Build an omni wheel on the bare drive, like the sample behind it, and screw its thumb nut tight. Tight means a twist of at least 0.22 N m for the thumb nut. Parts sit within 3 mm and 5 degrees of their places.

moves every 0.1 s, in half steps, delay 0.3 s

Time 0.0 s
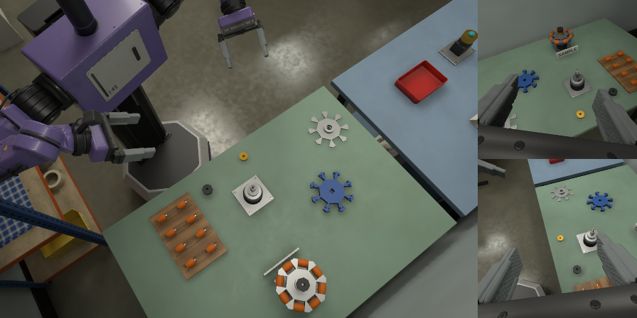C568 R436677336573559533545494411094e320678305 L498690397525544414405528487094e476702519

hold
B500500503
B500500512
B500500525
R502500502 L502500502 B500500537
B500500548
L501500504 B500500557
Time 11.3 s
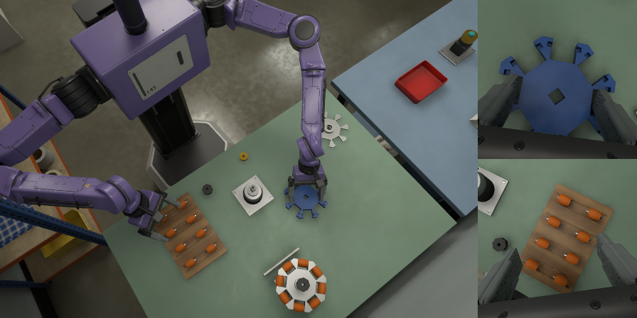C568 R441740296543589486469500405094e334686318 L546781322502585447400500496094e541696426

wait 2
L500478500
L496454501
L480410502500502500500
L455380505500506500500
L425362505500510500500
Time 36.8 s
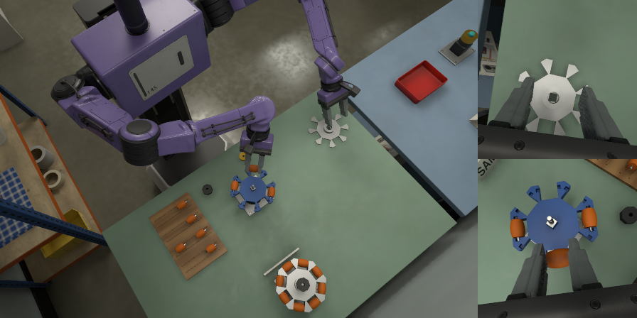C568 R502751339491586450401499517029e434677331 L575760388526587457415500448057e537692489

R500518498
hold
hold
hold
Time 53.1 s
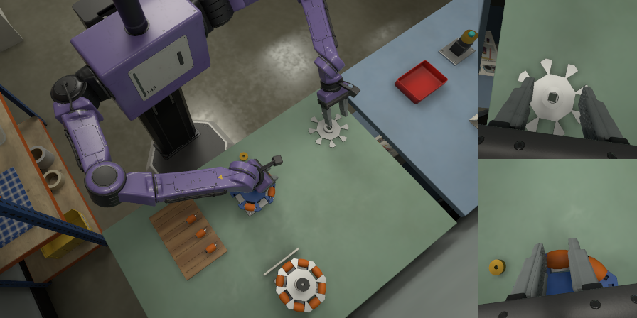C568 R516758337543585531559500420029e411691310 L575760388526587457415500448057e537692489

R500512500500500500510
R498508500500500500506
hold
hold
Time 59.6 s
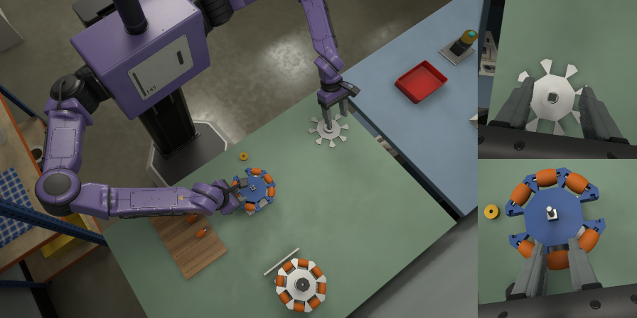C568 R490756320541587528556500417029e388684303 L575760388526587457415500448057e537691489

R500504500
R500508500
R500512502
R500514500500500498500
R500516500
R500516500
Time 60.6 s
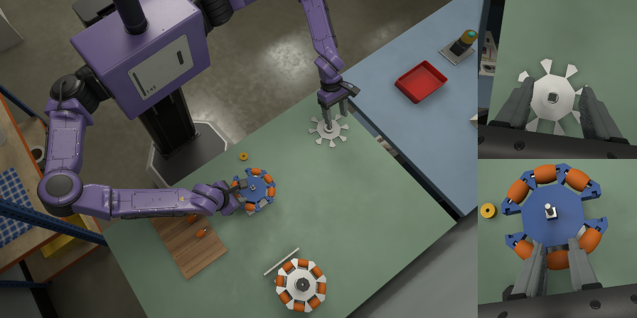C568 R490759320541587528556500417029e388685303 L575760388526587457415500448057e537691489

hold
hold
hold
hold
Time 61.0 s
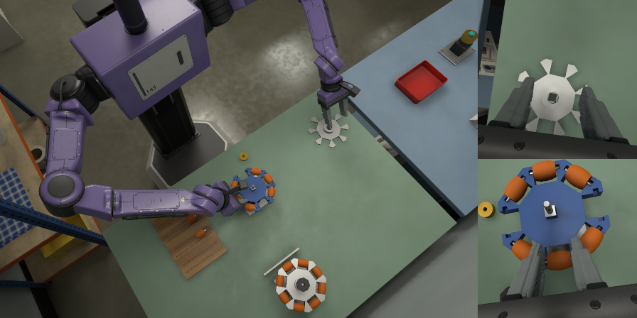C568 R490761320541587528556500417035e388686303 L575760388526587457415500448057e537691489

R500484500
R498468500500502500500
R490460497500512500500
R479464491500524502500
R458478483502548502500
R439488472502570502500
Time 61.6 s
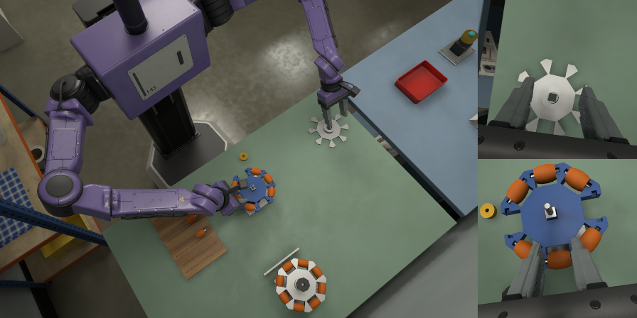C568 R490758320542587527555500417035e388685303 L575760388526587457415500448057e537691489

R424496466502584502500
R416498463501592504500
R414500465501596504500
R412502465501598504500
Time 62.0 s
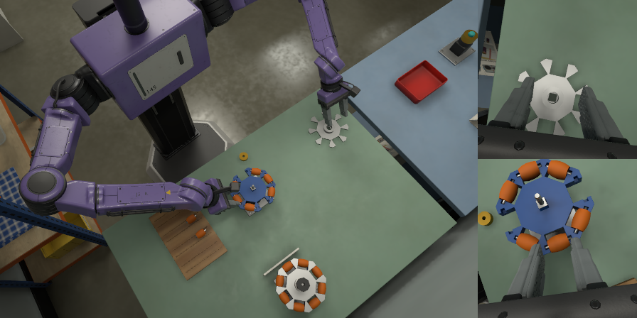C568 R484755317546587515531501405035e380681303 L575760388526587457415500448057e537691489

R410514463500598504500e444496511
R408532462500598504500e455510506
R406558462500598504500e474524501
R410578465500594504500
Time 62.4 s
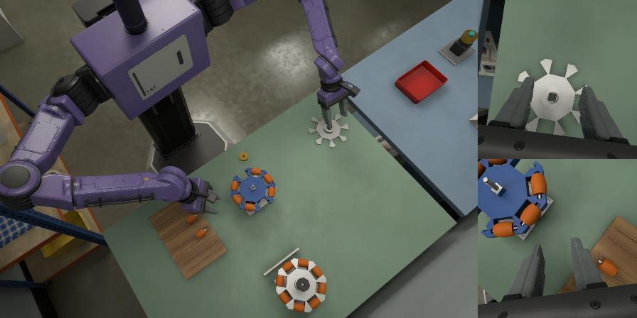C568 R470755311546588492479502402035e368676305 L575760388526587457415500448057e537691489

R423578470500580504500
R440566478500560504500
R463542487500536502500
hold
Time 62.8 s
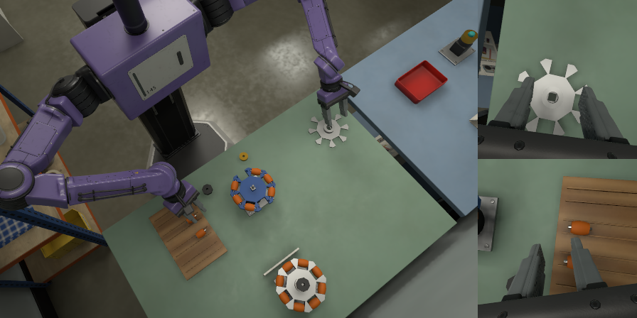C568 R455764305534589470433501426035e362678306 L575760388526586457415500448057e537691489

hold
hold
hold
R500502500
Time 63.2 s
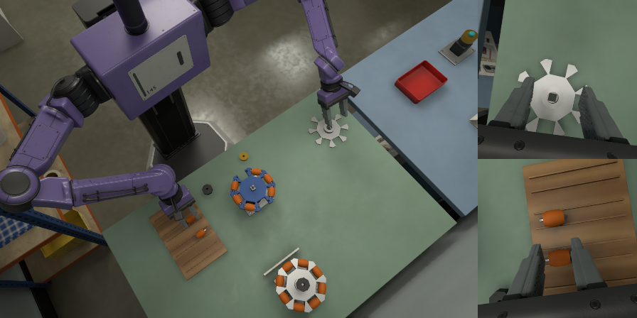C568 R449771303527589464419501441035e363682305 L575760388526587457415500448057e537691489

R502506502
R502518502
R504528502500502500500
R502532502
R502528502
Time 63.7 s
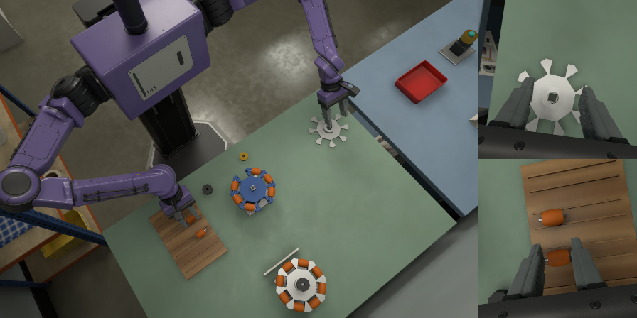C568 R449771303526589464419500441035e363682305 L575760388526587457415500448057e537691489

R500520502
hold
hold
R498502500500500500483
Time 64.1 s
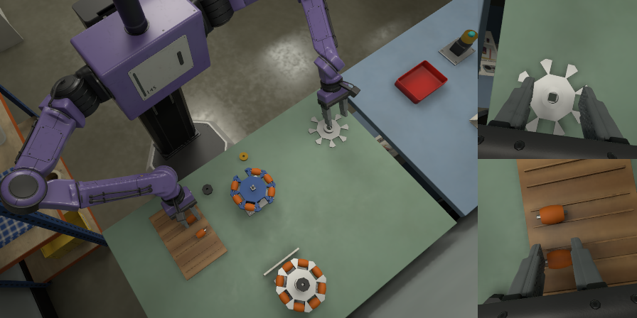C568 R450776303526589464418500442035e366684304 L575760388526587457415500448057e537691489

hold
hold
hold
R498502500500500502500
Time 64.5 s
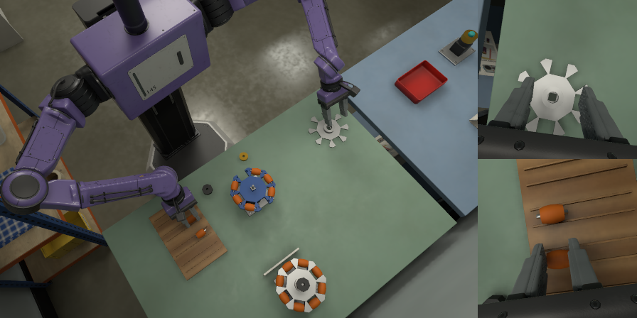C568 R450776303526589463418500442029e366684304 L575760388526587457415500448057e537691489

hold
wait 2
R520482502500500500500
R544458505
R578422508496500498500
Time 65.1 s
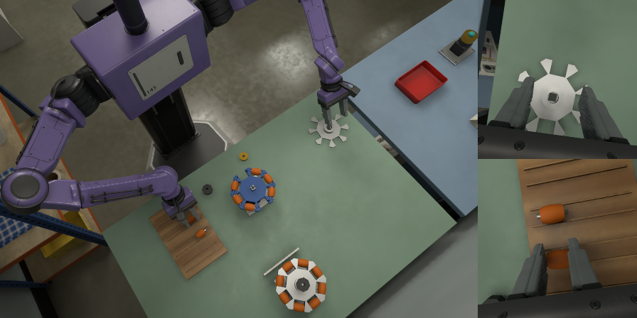C568 R450776303526589463419500442029e366684304 L575760388526587457415500448057e537691489

R603398513496502498500
R621386517494502497500
R632388520495502495500
R642412522495500495500
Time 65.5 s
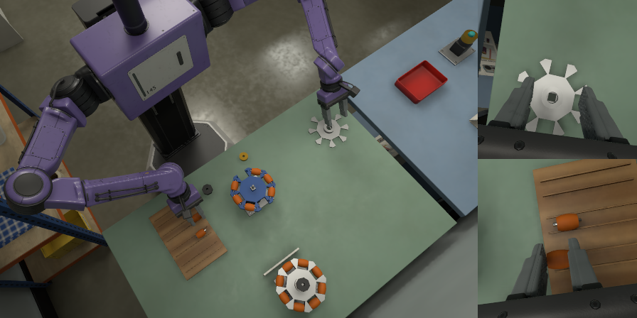C568 R457769304526589462418500442029e371681304 L575760388526587457415500448057e537691489

R654438523495500495500
R660466524495502495500
R662484524495502493500
R646494522495502493500
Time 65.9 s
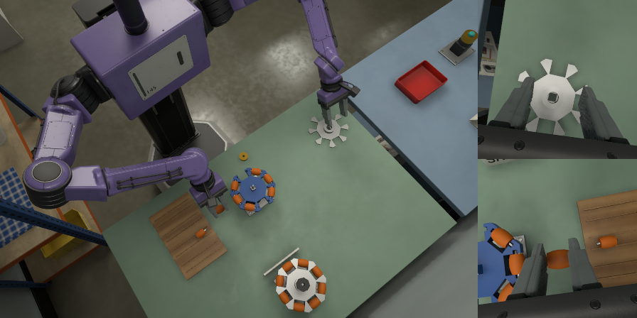C568 R478753307527587459418499443029e387673306 L575760388526587457415500448057e537691489

R623500519
R581508512497500496500
R544520505
R516532500
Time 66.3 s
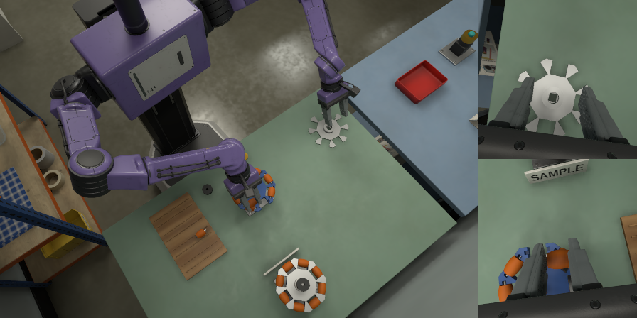C568 R503750311528586457417499444029e409674312 L575760388526587457415500448057e537691489

R502540498
R500532498
R500520500
hold
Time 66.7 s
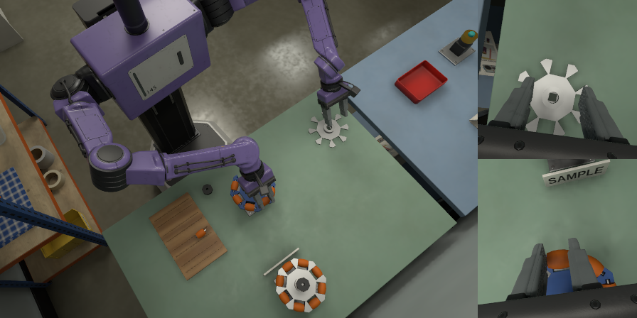C568 R511753312529585456417500444029e418677316 L575760388526587457415500448057e537691489

hold
hold
hold
R500502500500498500500
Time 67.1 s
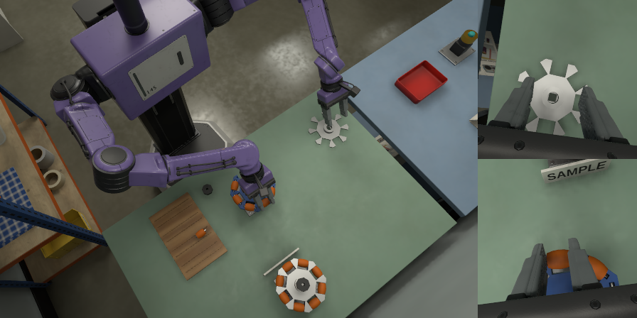C568 R511757312530585456417500444029e419680316 L575760388526587457415500448057e537691489

R500504500500494500500
R500508500500492500500
R498512500
R498514500
R498516500
R500514500
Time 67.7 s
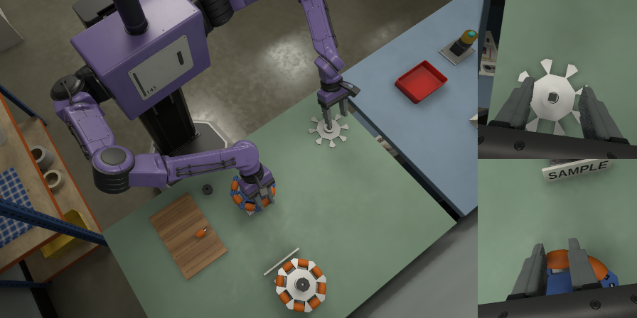C568 R511757312531585457418500442029e419680316 L575760388526587457415500448057e537691489

R500514500
R500512500500500500510
R500508500500500500506
hold
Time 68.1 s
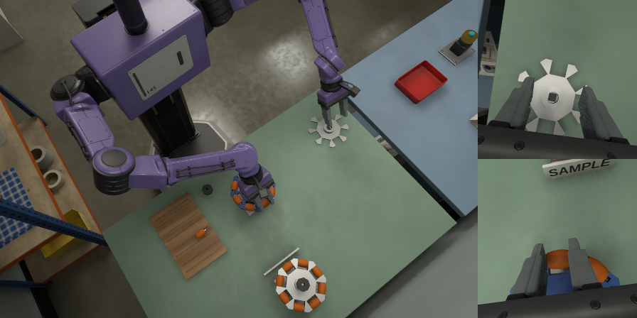C568 R511760312531585457419500441029e418681315 L575760388526587457415500448057e537691489

hold
hold
hold
R500482500
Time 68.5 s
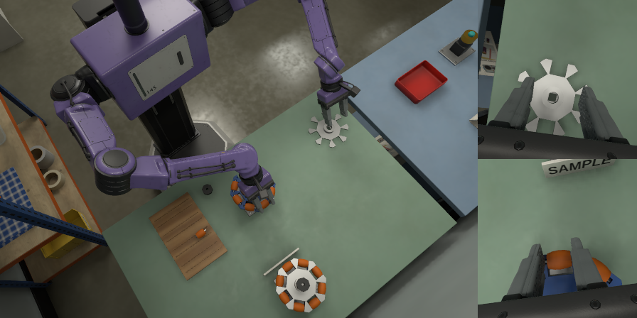C568 R511761312531585457419500441035e419682315 L575760388526587457415500448057e537691489

R496466500
R483460494
R462466485
R427478471502500502500
R395488457504502502500
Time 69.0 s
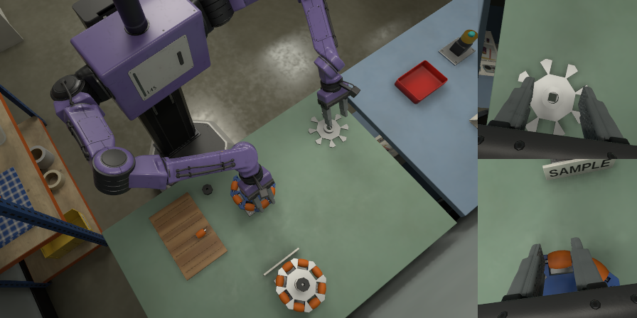C568 R511758312531585457419500441035e418681315 L575760388526587457415500448057e537691489

R369496448504502502500
R356502444503502504500
R354516444505502505500
R354536446
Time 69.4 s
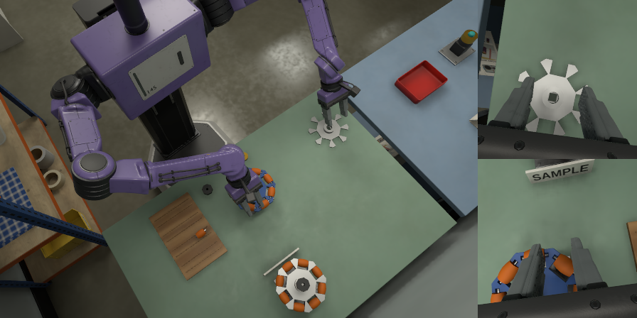C568 R499754307531585458419500441035e409677311 L575760388526587457415500448057e537691489

R360562446505502505500
R369578452
R392578460504502502500
R417564470
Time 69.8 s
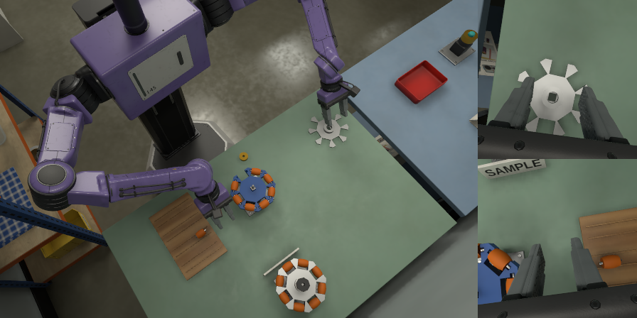C568 R476757298529587459419500442035e388676305 L575760388526586457415500448057e537691489

R450542482
R475520493
hold
hold
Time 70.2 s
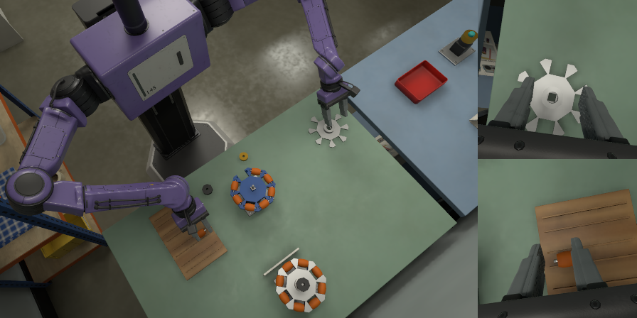C568 R460769291528588461418500443035e372681303 L575760388526587457415500448057e537691489

hold
R502502500
R504506500
R504516500
R504528502502498502500
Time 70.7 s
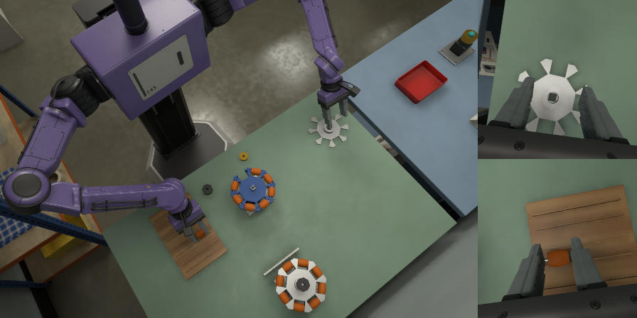C568 R458771291528588461418500443035e369683304 L575760388526587457415500448057e537691489

R502532502
R502530502
R500520500500500500500
hold
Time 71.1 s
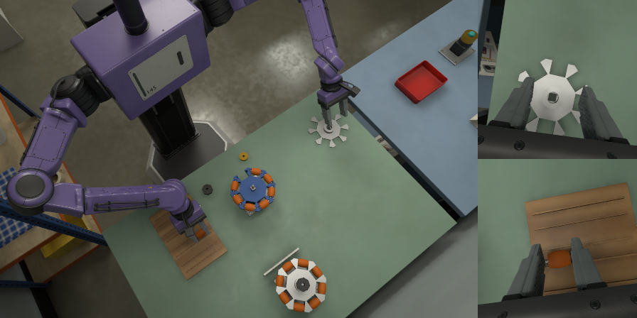C568 R458773291527588461418500442035e370683303 L575760388526587457415500448057e537691489

hold
R500502500500500500483
hold
R500502500500500500500
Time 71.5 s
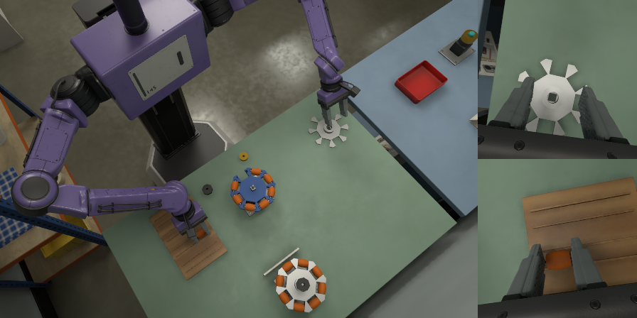C568 R458776291527588461418500442035e372685303 L575760388526587457415500448057e537691489

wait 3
R512482516
R526458533
R545426558
R561402578
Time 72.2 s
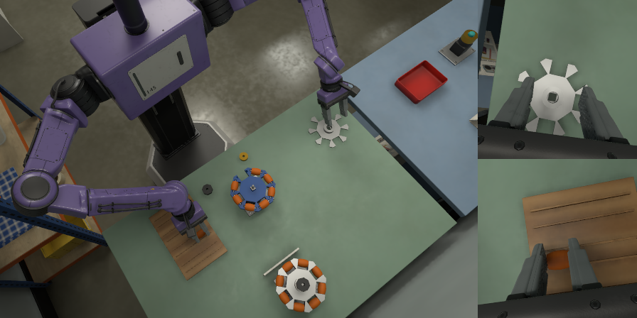C568 R458776291527588461418500442029e372685303 L575760388526587457415500448057e537691489

R571390593498502500500
R576390600
R583412609
R588438618500502500500
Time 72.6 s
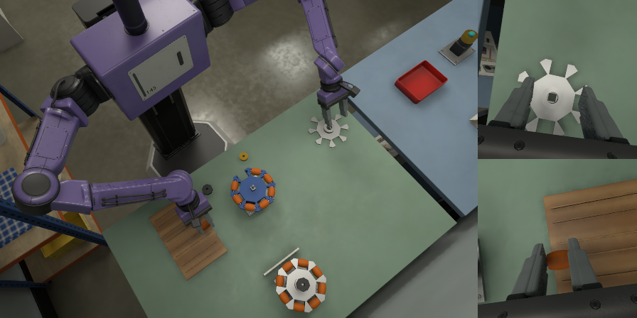C568 R464767298527588461418500442029e376680303 L575760388526587457415500448057e537691489

R593464624
R593484624
R585494611
R567500591500500498500
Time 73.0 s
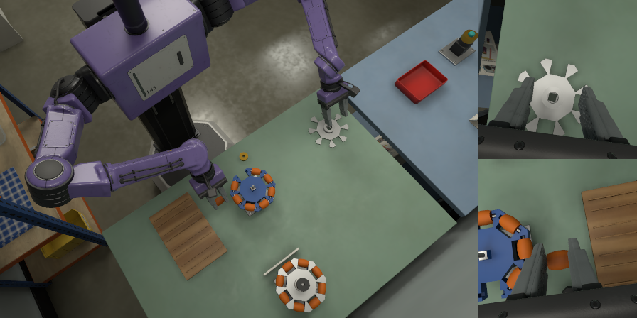C568 R477752315527588460418499443029e391672307 L575760388526587457415500448057e537691489

R543510560
R522520531500500498500
R509532511
R502538502
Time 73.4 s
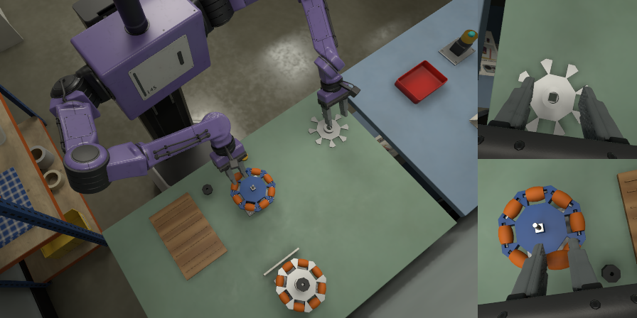C568 R491750333526588460417499444029e410670314 L575760388526587457415500448057e537691489

R500532500
hold
hold
hold
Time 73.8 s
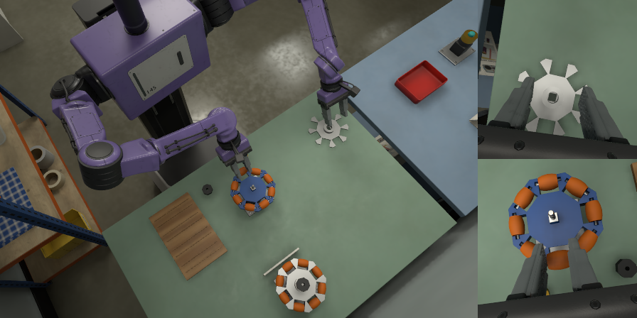C568 R494754337527587460417500444029e415673316 L575760388526587457415500448057e537691489

hold
hold
R500504500
R500508500
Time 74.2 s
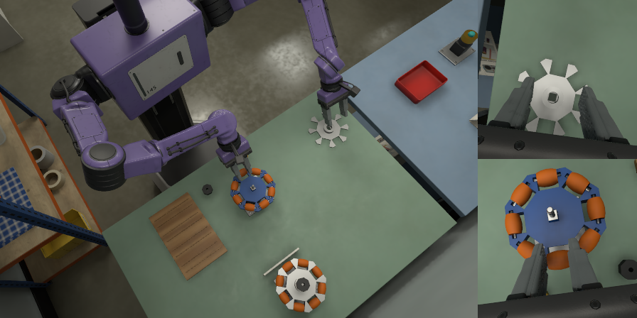C568 R494757337527587460417500444029e416674316 L575760388526587457415500448057e537691489

R498512500
R498514500
R498514500
R500516500
R500514500
